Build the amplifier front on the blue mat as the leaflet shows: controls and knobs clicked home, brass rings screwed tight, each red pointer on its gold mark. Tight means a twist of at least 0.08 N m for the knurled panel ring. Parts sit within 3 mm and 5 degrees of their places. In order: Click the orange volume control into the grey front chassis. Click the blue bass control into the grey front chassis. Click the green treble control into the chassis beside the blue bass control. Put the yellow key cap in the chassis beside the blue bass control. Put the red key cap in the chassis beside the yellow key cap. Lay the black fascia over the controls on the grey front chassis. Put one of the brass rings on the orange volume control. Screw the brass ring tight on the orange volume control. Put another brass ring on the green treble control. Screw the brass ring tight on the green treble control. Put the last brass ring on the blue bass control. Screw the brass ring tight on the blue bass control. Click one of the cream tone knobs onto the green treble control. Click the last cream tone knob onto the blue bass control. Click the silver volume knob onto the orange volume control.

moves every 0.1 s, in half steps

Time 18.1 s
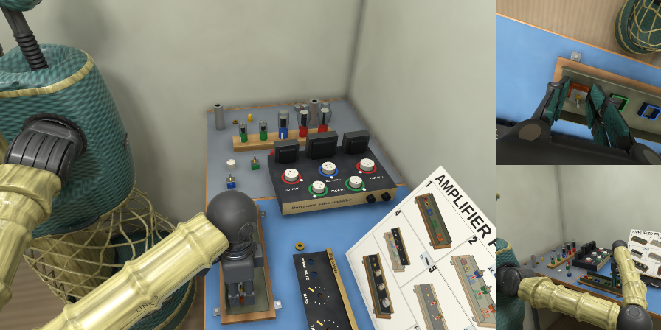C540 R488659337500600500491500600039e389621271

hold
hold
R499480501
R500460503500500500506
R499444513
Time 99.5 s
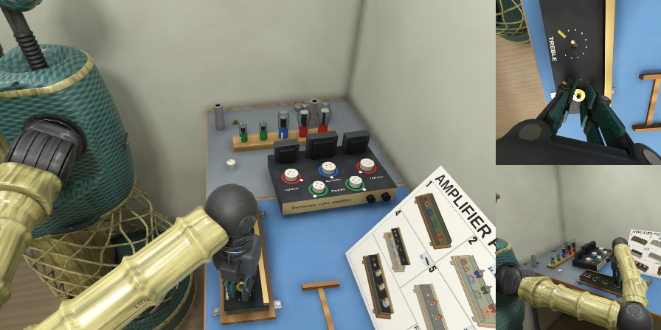C540 R488656337500600500596500471018e390619271

R499500501499500501509
hold
hold
R500500500500486500500
R500500500500448500500
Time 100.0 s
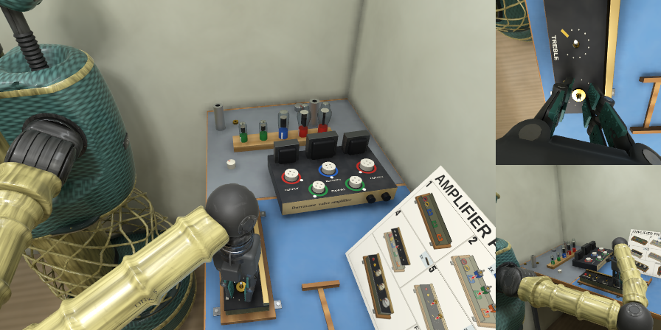C540 R488656337500600500598500480027e390619271

R499500501500414500500
R499498501500400500500
R500498500500400500500
R501500501500400500500
R500500503500398500500
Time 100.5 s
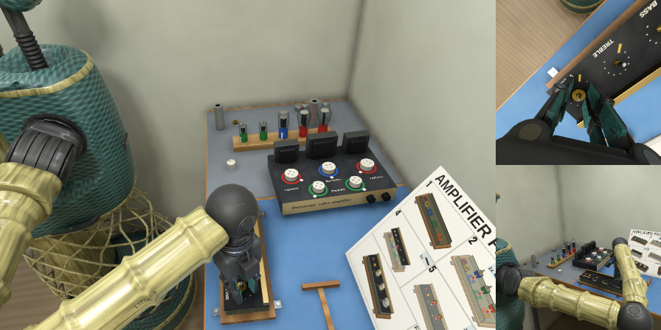C540 R488656337500600500573500568027e390619271

R499498501500398500500
R500498500500398500500
R500500500500398500500
R500500503500398500500
R500498503500400500500
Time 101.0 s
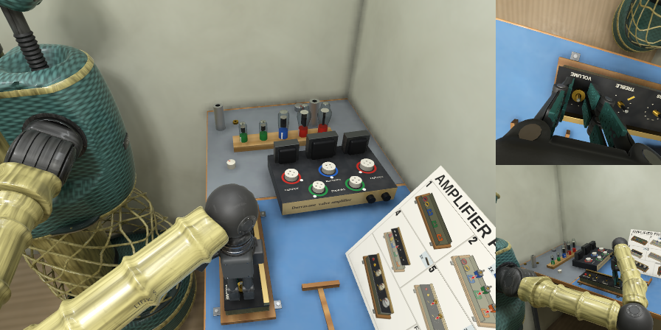C540 R488656337500600500485500599027e390619271

R499498501500398500500
R499498501500398500500
R499498501500398500500
R500500500500398500500
R500500500500400500500
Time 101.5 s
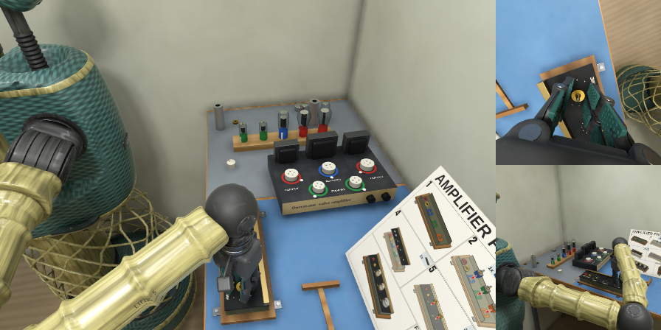C540 R488656337500600500410500543027e390619271

R500498503500400500500
R500498503500400500500
R499498501500398500500
R500500500501398499500
R500500500501400499500
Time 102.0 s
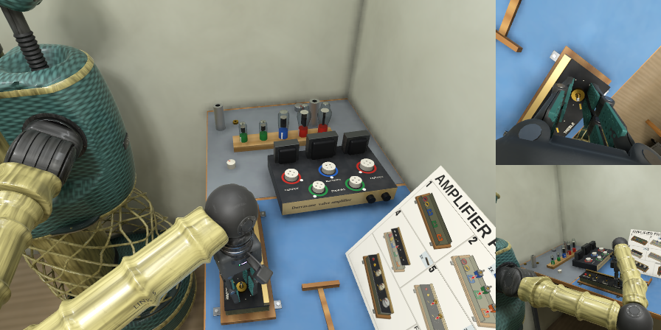C540 R488655337500600500409500458027e390619271

R499498501500398500500
R500498503500398500500
R500498503500400500500
R499500501500400500500
R500500500500402500500
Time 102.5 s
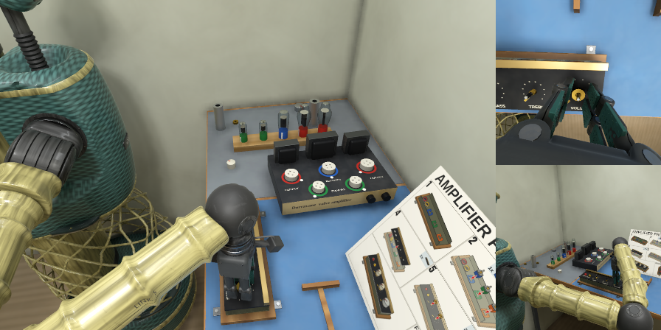C540 R488655337500600500493500400027e390619271

R500498500500432500500
R499498501500472500473
R499498501500492500500
hold
hold
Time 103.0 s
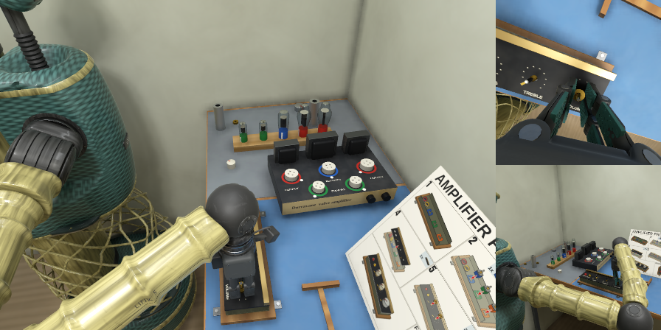C540 R488655337500600500515500401018e390619271

R499500501500504500500
R499500501500536500500
R499500501500576500500
R500500500500596500500
R500500500500602500500
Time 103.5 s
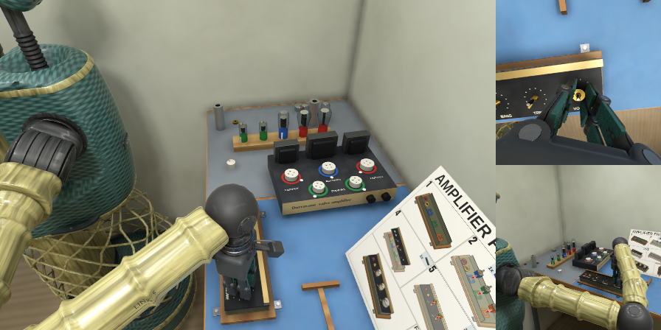C540 R488655337500600501459501409018e390619271

R500500500499602501500
R500500500499602501500
R500500500499600499500
R500500500499602499500
R500500500499602501500
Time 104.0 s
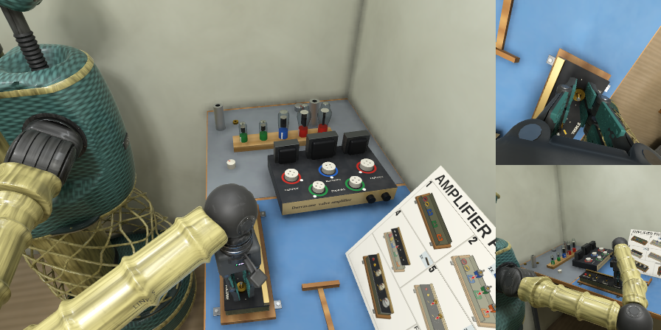C540 R488655338501600501403501474018e390620271

R500500500499602501500
R500500500500602500500
R499500499500602500500
R499500499499602501500
R499500501499602501500
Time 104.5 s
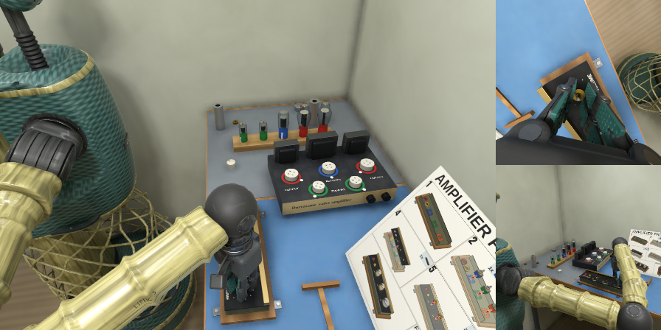C540 R488655338501600500431500573018e390620271

R499500501499600501500
R499500501499600501500
R497500500499602501500
R497500500500604500500
R497500500500602500500
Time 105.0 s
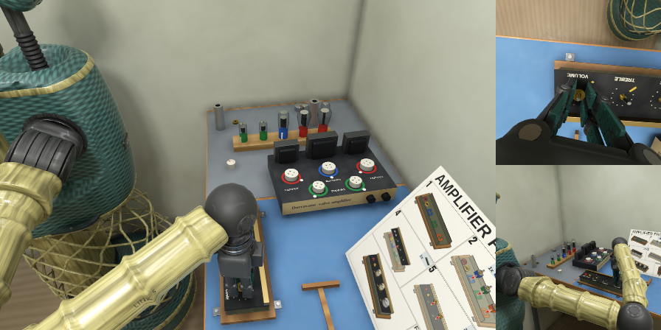C540 R488655337501600500522500598018e390619271

R499500501499602501500
R499500501499602501500
R499500501500602500500
R497500500500600500500
R497500500500602500500
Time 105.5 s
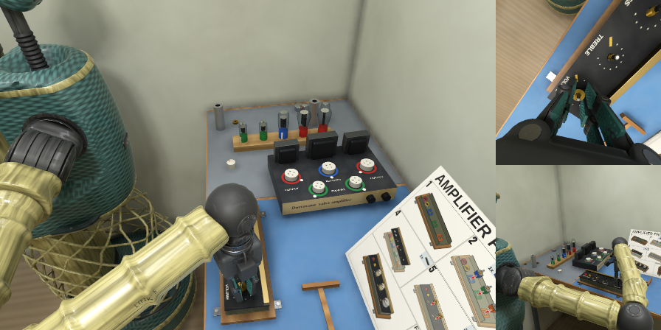C540 R488655337500600500593500537018e390619271

R499500501500602500500
R499500501500604500500
R499500501501586501500
R499500501500546500500
hold
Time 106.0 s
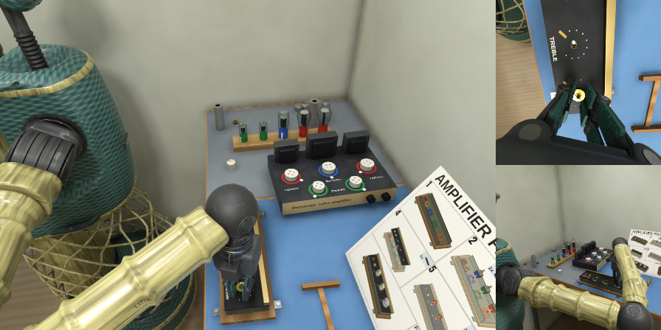C540 R488656337500600500596500472018e390619271

hold
R499500501499502501510
R499500501499502501509
hold
hold
hold
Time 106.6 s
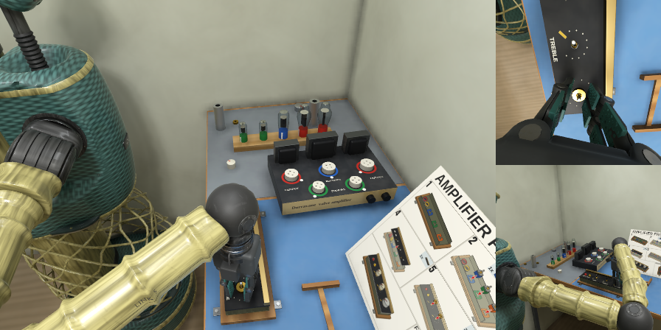C540 R488656337500600500596500472027e390619271

hold
R500478503
R499456510500500500508
R498440534
R499436562500496500500
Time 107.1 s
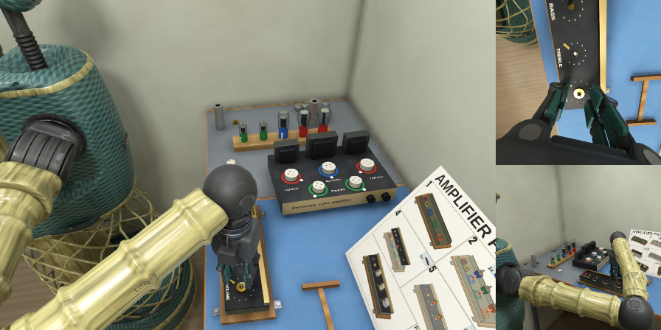C540 R488646342500600500596500472035e393615272

R497442593500484500500
R494452616500470500500
R494462627500460500500
R495472630501456501500
R495480630503450500500
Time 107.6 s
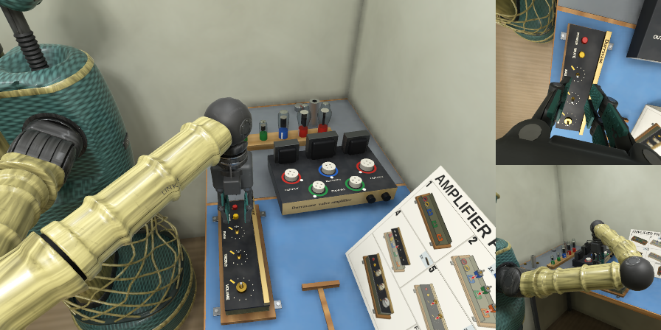C540 R486635375500600499600500505035e410587280

R493484629503446500500
R493484632503444500500
R495482633503440500500e582420576
R495484630503436500500e584434580
R495484630503434500500e584440589
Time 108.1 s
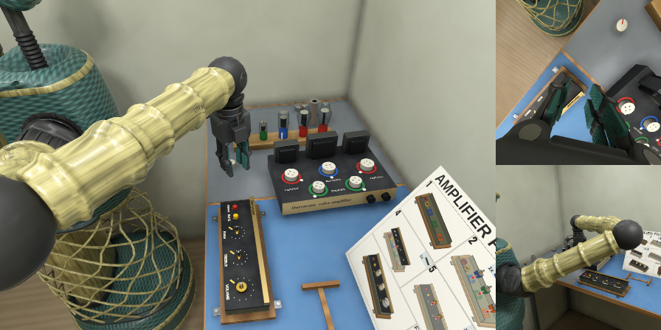C540 R485631410500600499582501558035e432562300

R495484633503432500500e583448593
R495482633503430500500e581458597
R495484633503428500500e579462603
R495484633501428501500e576470606
R495484633501430501500e573480609
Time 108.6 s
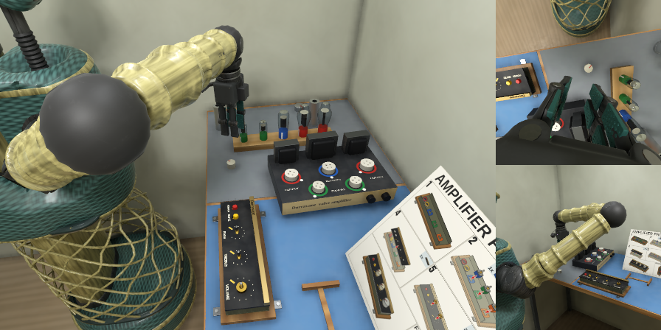C540 R483626446500600498529502596035e454550328

R495484633503430500500e569488610
R495482633503430500500e565492612
R495484630503432500500e561498613
R495486633503434500500e556504618
R496490632503438500500e551508618
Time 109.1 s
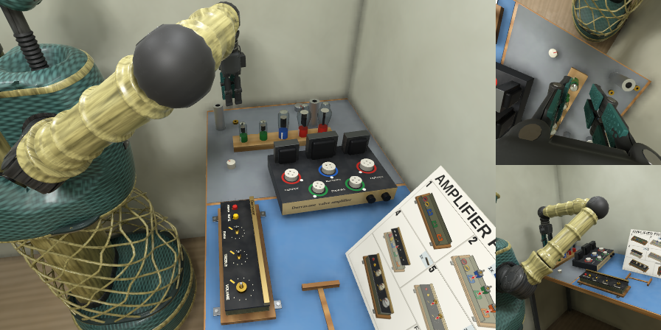C540 R481622483500600499466501594035e471547361

R496500629503440500500e545516618
R496516620501446499500e541524614
R495538606501452499500e539534604
R496560591503456500500e537544588
R499586568503460500500e536554570
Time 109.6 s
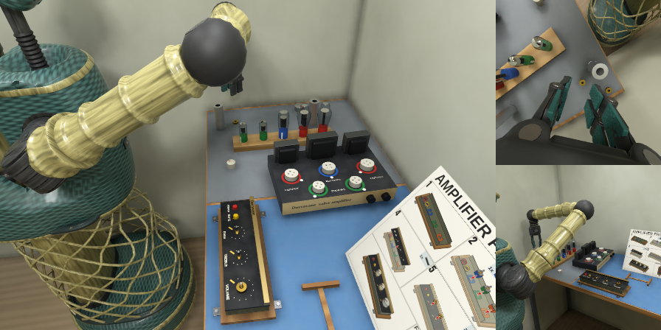C540 R479632512500600499427501568035e483554391

R501604548503464500500e534562554
R502606530503472500500e531562535
R500602514501480499500e526556522
R500586503501488499500e519544512
R500566500e513534507
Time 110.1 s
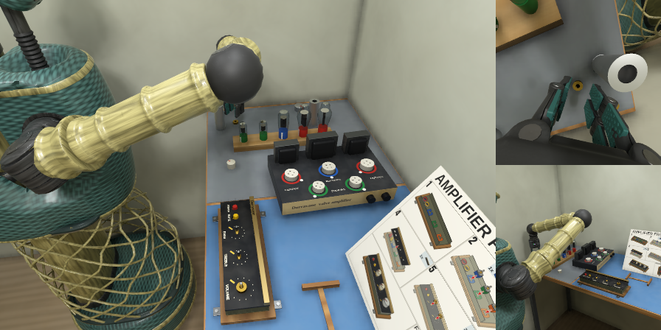C540 R479656517500600499415500553035e490569401

R501544499e509524503
R500530500
R500516500
R500504500
hold
hold
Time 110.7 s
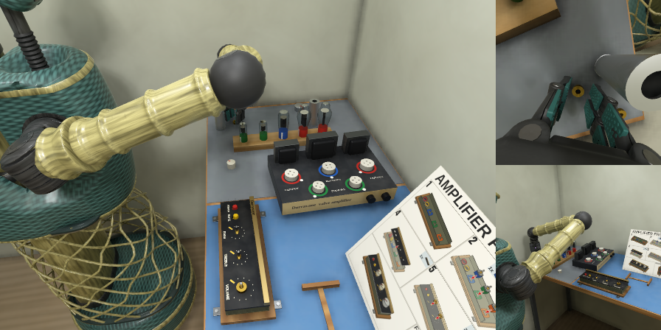C540 R480664517500600500415500553035e491573402

hold
R500508500
R500514500
R500514500
R500510500
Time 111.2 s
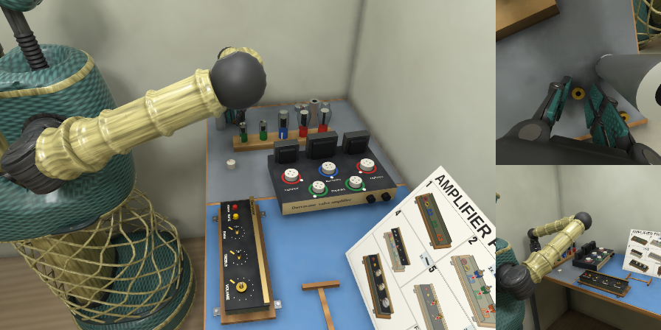C540 R480666517500600500415500552035e492574402

R500506500
hold
R500502500500500500465
hold
hold
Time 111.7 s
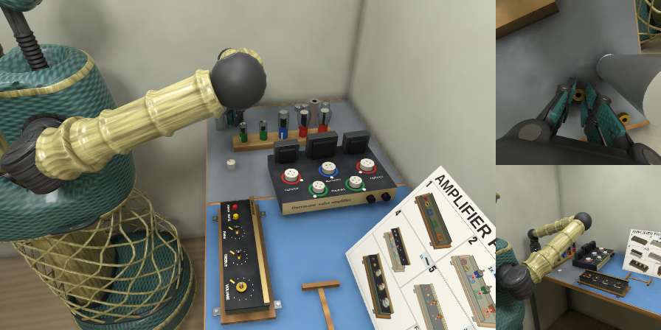C540 R480667517500600500415500552019e492574403

R500498500
hold
hold
hold
R500480500e498496496
R500458500e496484490
